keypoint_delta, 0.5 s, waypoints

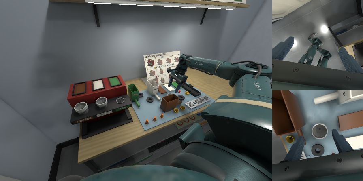R 271 406 551, -15 99 -7, -37 1 93, 67. L -505 180 -52, 1 100 1, 27 -1 96, 110. Base. Head -34 38. Camera 529, 0 62 79, 100 0 0

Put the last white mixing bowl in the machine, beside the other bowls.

R505584503498502502494498501 L500500500 B500500500 E501500
